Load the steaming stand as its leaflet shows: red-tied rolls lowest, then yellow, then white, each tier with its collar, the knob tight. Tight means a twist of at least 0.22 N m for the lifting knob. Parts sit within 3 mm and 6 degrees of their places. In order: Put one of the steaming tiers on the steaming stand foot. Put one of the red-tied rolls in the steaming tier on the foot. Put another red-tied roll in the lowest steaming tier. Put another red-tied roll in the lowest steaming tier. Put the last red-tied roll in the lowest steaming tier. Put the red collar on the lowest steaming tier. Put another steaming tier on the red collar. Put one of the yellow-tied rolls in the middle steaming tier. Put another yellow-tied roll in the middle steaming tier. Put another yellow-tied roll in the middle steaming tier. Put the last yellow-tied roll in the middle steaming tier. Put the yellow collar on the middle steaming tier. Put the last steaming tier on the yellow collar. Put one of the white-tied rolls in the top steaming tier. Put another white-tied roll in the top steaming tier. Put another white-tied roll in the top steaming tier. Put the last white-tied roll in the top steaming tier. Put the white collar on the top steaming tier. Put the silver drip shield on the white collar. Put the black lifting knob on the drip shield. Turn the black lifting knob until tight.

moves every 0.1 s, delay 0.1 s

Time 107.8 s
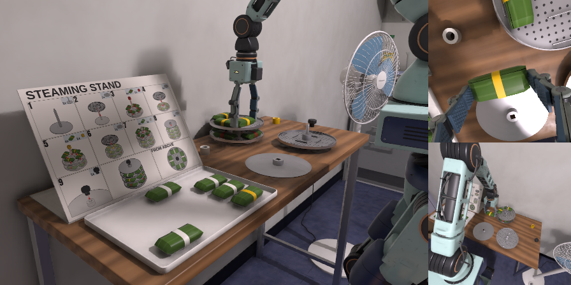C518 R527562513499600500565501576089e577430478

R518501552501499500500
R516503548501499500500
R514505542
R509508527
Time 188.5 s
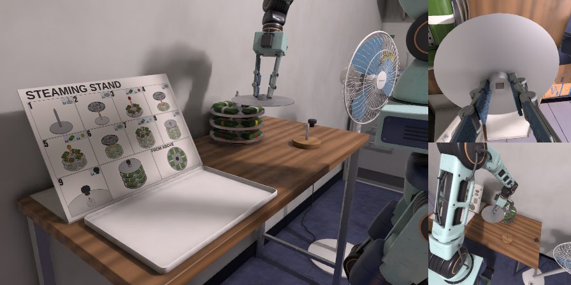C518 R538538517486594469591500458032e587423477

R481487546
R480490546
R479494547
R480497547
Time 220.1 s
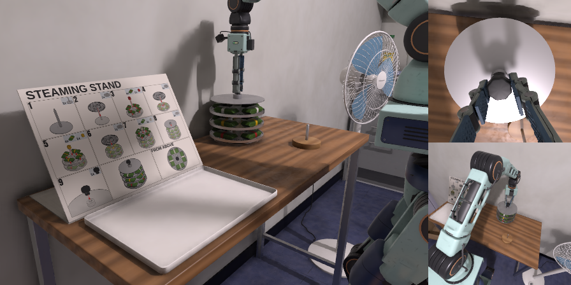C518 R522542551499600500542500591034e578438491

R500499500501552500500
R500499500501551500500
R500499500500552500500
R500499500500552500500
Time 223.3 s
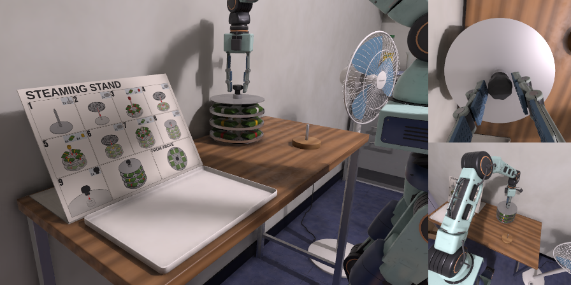C518 R522542551500600500600500493043e571439486

R500500499500448500500
R500500500500448500500
R500500501500448500500
R501500501500448500500
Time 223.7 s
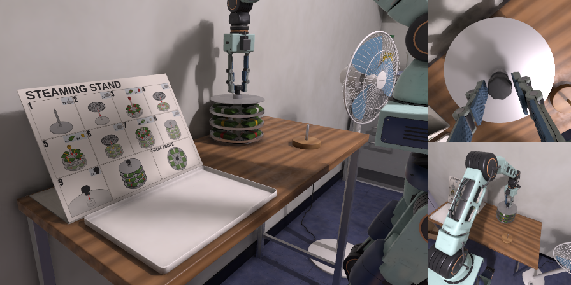C518 R522542551500600501577500564043e576438489

R500500500500448500500
R500500500499449500500
R500500500499448500500
R500500501500449500500
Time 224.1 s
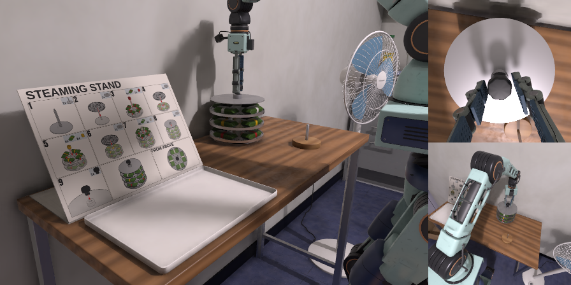C518 R522542551500600500518500598043e579438493

R500500500500449500500
R500500500500448500500
R500500501500449500500
R500501500500448500500
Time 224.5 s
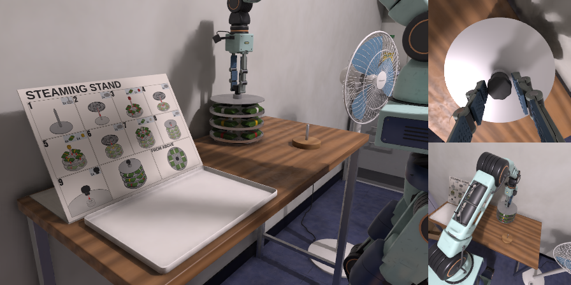C518 R522542551499600501437499577043e584439498

R500501500500448500500
R500500500499448500500
R500500500499449500500
R500500500500456500500
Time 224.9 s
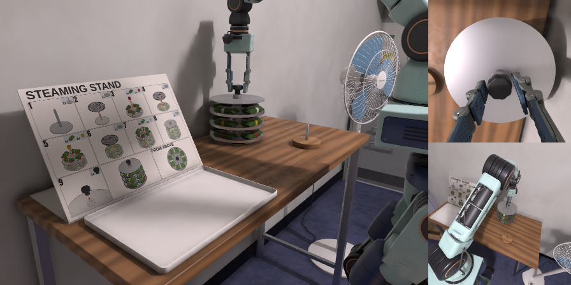C518 R522542551500600500401500510043e588440502

R500500500500469500486
R499500500500495500500
R500501500500521500500
R501500500500539500500
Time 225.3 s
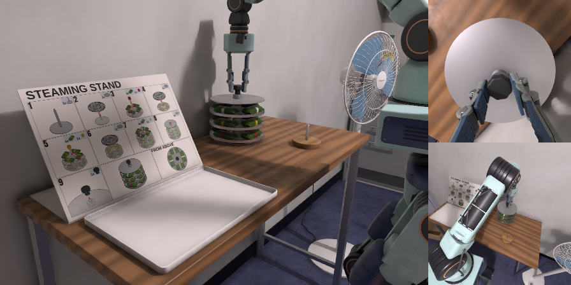C518 R522542551500600500401500483034e588440502

R501500500500549500500
R500500500501554500493
R500500500501554500504
R500500500500553500500
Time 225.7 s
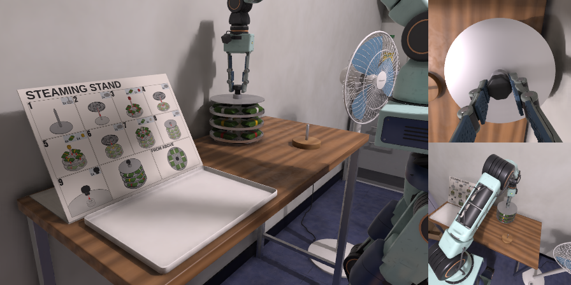C518 R522542551499600500415499553034e585439498

R500500500500554500500
R500500500500553500500
R500500500500553500500
R500500500500554500500
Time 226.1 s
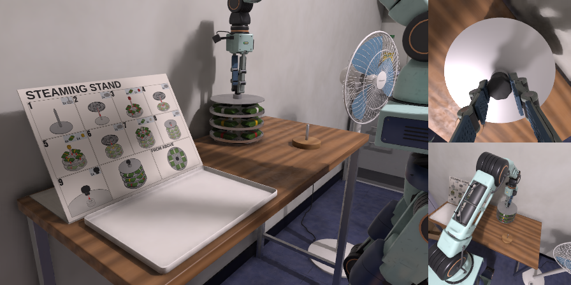C518 R522542551499600500479500598034e581438494

R500500500500553499500
R500500500500554499500
R500500500500553500500
R500500500501553500500
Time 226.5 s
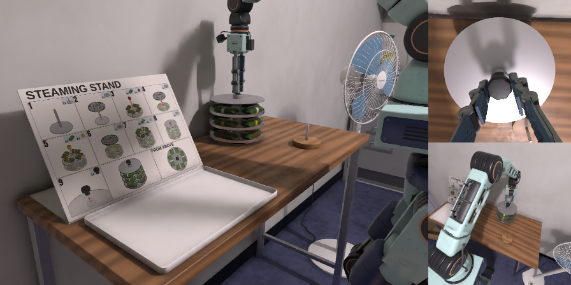C518 R522542551499600500556500583034e577438490

R499500500500554500500
R499500500500553500500
R499500500500552499500
R499500500500553499500e486504488
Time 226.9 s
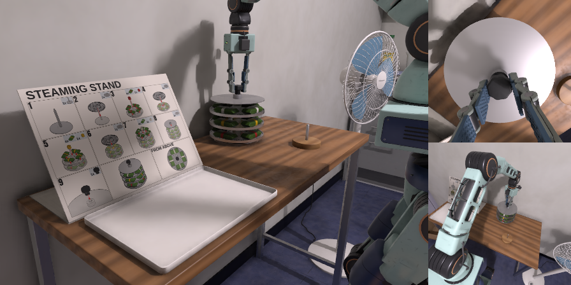C518 R522542551499600500598501517034e572439487

R500500500500553500500
R499500500501553499500
R499500500501554499500
R499499500500553500500
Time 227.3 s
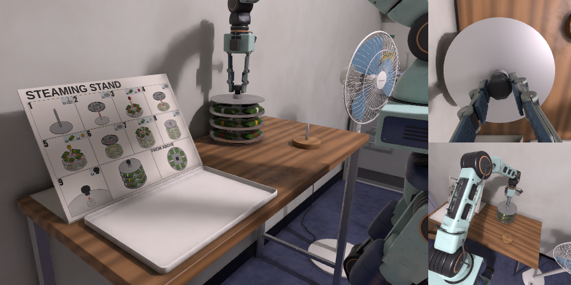C518 R522542551499600501581501442034e567440482

R499499500500554500500
R499499500500553500500
R499499500500551500500
R499499500500544500500
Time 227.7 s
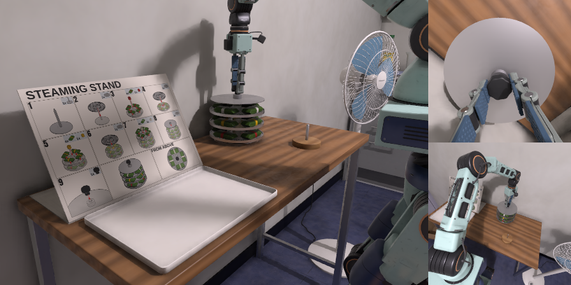C518 R522543551499600500524501403034e564442479

R499499500500537500500
R499499500500533500500
R499499500500530500500
R500499500500519500500
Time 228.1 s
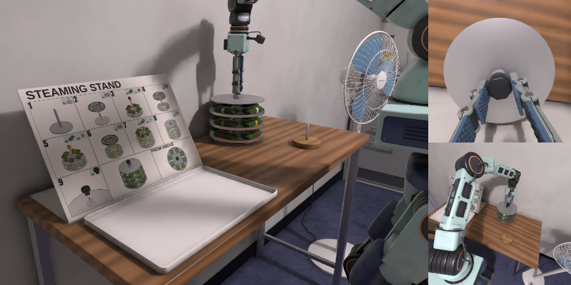C518 R522543551499600500461500408034e560445477

R500499500500507500500
hold
hold
R500499499500501500522
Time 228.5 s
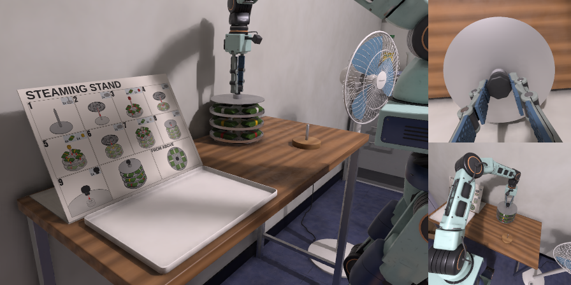C518 R522543552499600501452500412034e560445476

hold
hold
hold
hold
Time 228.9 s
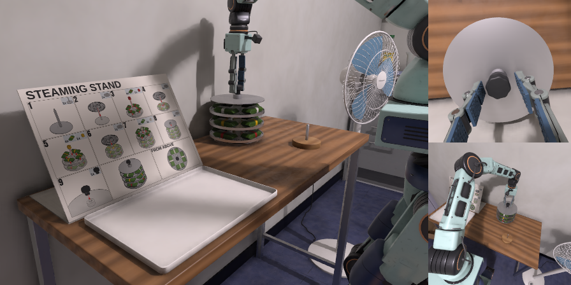C518 R522542551499600501451500413056e560445476

hold
R501497500
R501492500
R500482500
R500472500
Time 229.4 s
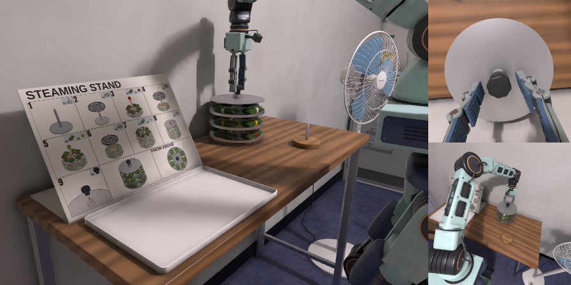C518 R522540551499600501451500413056e561443476

R501465499
R503462497
R507463492
R513466486
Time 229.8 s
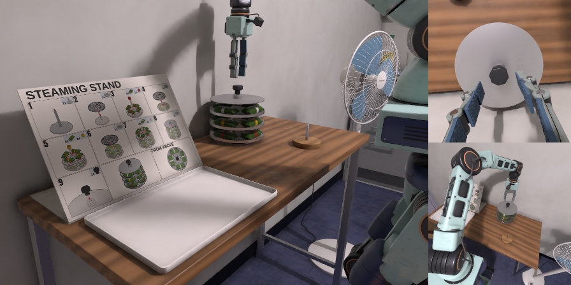C518 R522527551499600501451500413056e564439474

R518473480
R522481477
R520490478
R514496484
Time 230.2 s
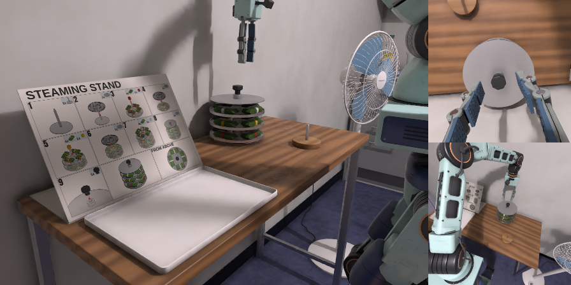C518 R531514542499600501451500413056e573427464

R508500491
hold
hold
hold
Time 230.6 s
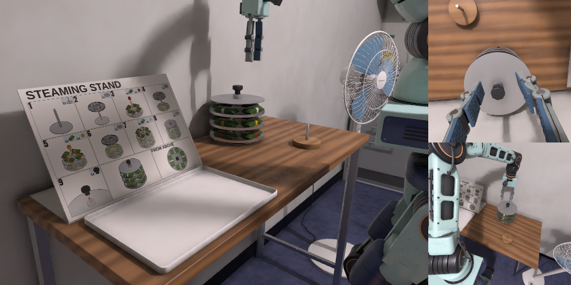C518 R534514539499600501451500413056e575425462

R500500500
hold
hold
hold
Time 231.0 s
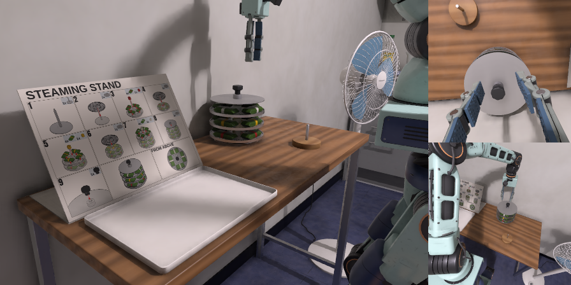C518 R534514539499600501451500413056e575425462

hold
hold
hold
hold
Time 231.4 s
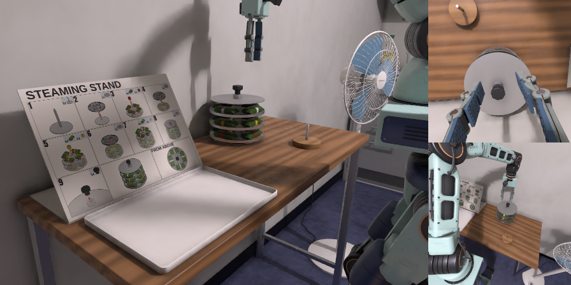C518 R534514539499600501451500413056e575425462

done
